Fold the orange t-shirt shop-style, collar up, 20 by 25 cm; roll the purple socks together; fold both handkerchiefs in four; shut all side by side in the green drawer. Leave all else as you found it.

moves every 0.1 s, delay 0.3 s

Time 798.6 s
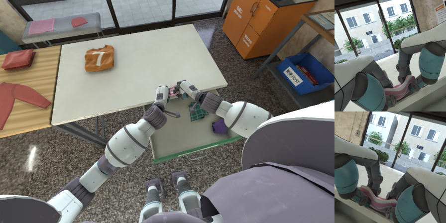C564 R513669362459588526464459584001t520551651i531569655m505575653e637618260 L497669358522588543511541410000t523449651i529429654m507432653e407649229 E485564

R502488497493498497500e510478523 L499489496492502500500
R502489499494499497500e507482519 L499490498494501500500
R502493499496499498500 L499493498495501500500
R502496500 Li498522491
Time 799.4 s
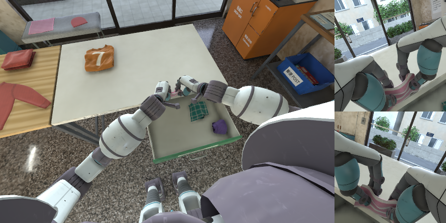C564 R514661359465593510459475588001t517550651i525569654m505575653e644603276 L498661355525593527509526404000t524448651i530428655m506432653e403646239 E485564

hold
hold
R502500496499500500500 L499500495498500500500
R503500490497500499500 L500501489496500500500
R503500485495499499500 L501501484495500499500e496499496
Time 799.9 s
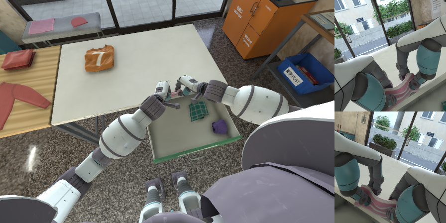C564 R514661359466593510459475588001t518550651i525569654m505575653e644603276 L498661355525593527509526404000t524448651i529428655m506432653e403646239 E485564

R504500481494499498500 L502501480494500499500
R505500479494499498500 L502501478494501499500
R505501478494499498500 L503502477493501499500
R505502478493499498500 L503503476493501499500
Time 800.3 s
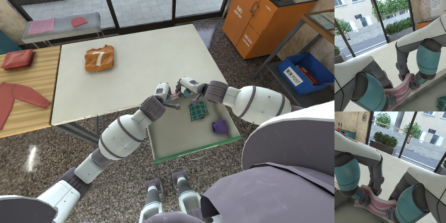C564 R514661355466594506458479588001t518550651i525569654m505575653e646601276 L498661350526594523509521403000t524448651i529428655m506432653e403646238 E485564

R506503478493499498500m501493497 L503504476493500499500
R506505477494500498500 L503506477494500499500e498501492
R506506478495500498500 L504507478494500499500
R506507478495499498500 L504508477494501499500
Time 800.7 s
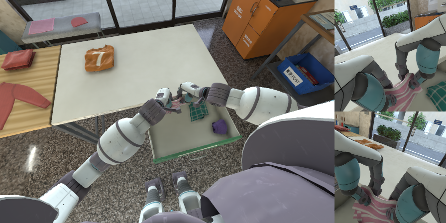C564 R516662345469595497457489589001t518550651i525569654m505575653e649597276 L500662340528595513508512401000t524448651i529428655m506432653e403646235 E485564

R507508479495499498500 L505508477495501499500
R507509479495500499500 L504509478495500499500
R507508479496500499500 L504510478495500499500
R507509479496499498500 L505510478495500499500
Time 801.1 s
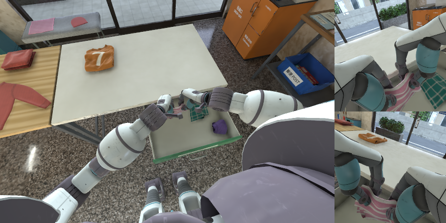C564 R519664335472595489456497590001t518550651i525569654m506574653e651593274 L503664330530595505507503400000t524448651i529428655m506432653e403647230 E485564

R507509479496499498500e505491498 L505510478495500500500e499501489
R506509479495500499500 L505510478495500500500
R506509479495500499500 L504510478496500499500
R507510479496499499500 L505511477496501499500
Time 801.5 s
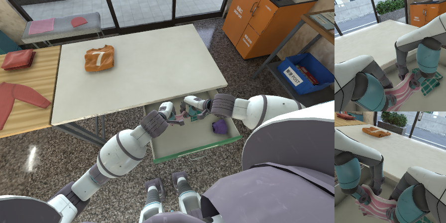C564 R521668325474595483456504590001t518550651i525569654m506574653e653591271 L505668321532595499507496400000t524448651i529428655m506432653e403648224 E485564

R507510479496499499500 L505511478495501499500
R507511480496500499500 L505512479495500499500
R506513480495500498500 L504514479496500499500e499500487
R506513481496500498500 L504514480496500499500e498500487
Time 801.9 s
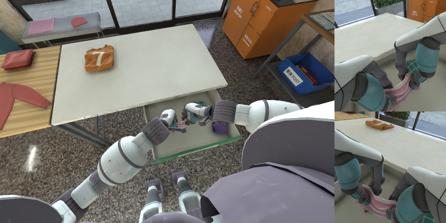C564 R524672315475594476455511589001t518550651i525569654m506574653e655588269 L508672311533594493506490401000t524448651i528428655m506432653e404649219 E485564

R506513481496500499500 L504514480496500499500e499500487
R506513483496500500500 L504514481496500499500e500499487
R505512485497500499500 L503513483496500500500e500499488
R504509488498499499500 L502510487497500500500e500499491
